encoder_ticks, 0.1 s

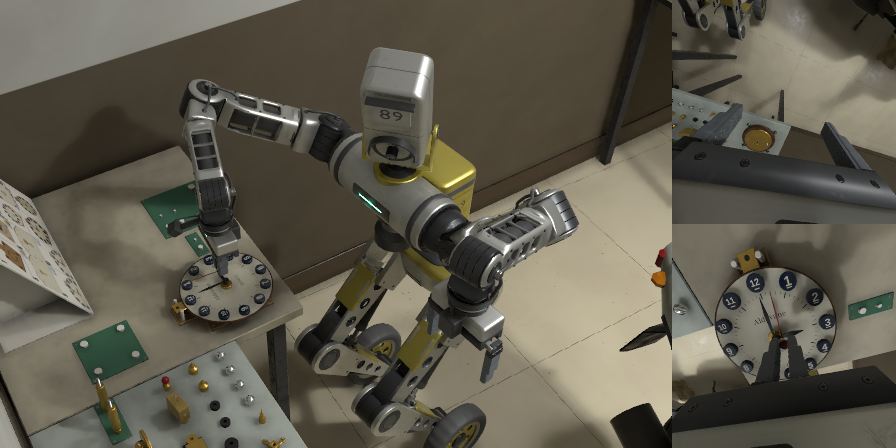R joints 117 36 -104 105 -69 87 77, 414 -129 82, 1 -1 -100, -19 -98 1, 12. L joints 0 143 4 67 140 -111 -11, 325 466 334, 0 0 -100, 0 100 0, 110. Torso joints 234. Base. Camera 1021 1009 1469, -45 -55 -70, -78 62 1
3379,2457,865,3240,1262,3043,2920,12,2051,3673,2094,2809,3639,788,1919,110,234,0,0,2048

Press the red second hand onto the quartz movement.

3364,2434,868,3232,1260,3030,2888,0,2051,3673,2094,2809,3639,787,1919,110,234,0,0,2048
